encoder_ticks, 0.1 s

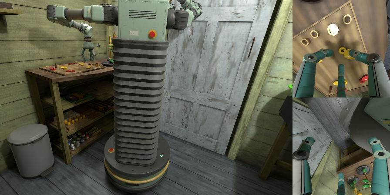R joints 103 27 -49 140 -98 138 161, 238 -137 1171, 0 0 -100, 0 100 0, 142, tips 0 -82 147, 71 41 147, -71 41 147. L joints 84 91 -102 116 -124 88 -112, 317 493 881, 0 0 -100, -38 -92 0, 46, tips 0 31 147, 27 -16 146, -27 -16 146. Torso joints 384. Base. Camera -997 -95 1117, 92 5 -39, 8 -100 6
3218,2360,1488,3638,935,3622,3885,142,0,-82,147,71,41,147,-71,41,147,3004,3083,890,3371,637,3051,775,46,0,31,147,27,-16,146,-27,-16,146,384,0,0,2048

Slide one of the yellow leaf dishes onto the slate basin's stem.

3218,2360,1488,3638,935,3622,3885,142,0,-82,147,71,41,147,-71,41,147,2989,3088,879,3368,639,3017,782,46,0,31,147,27,-15,146,-26,-15,146,384,0,0,2048
